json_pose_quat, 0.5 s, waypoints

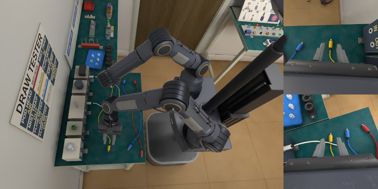R 524 -205 71, -13 -54 -83, -97 22 1, 32. L 538 174 71, 7 56 -83, 99 -13 0, 32. Base. Camera 496 371 986, -14 -45 -88, -99 5 13
{"right": {"position": [0.524, -0.205, 0.071], "rotation": [0.227, 0.597, -0.749, 0.177], "gripper": 0.032}, "left": {"position": [0.538, 0.174, 0.071], "rotation": [0.195, -0.718, -0.631, -0.219], "gripper": 0.032}, "base": [0.000, 0.000, 0.000]}

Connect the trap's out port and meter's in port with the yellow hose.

{"right": {"position": [0.508, -0.230, 0.049], "rotation": [0.233, 0.573, -0.767, 0.173], "gripper": 0.022}, "left": {"position": [0.539, 0.179, 0.061], "rotation": [0.194, -0.720, -0.630, -0.218], "gripper": 0.026}}
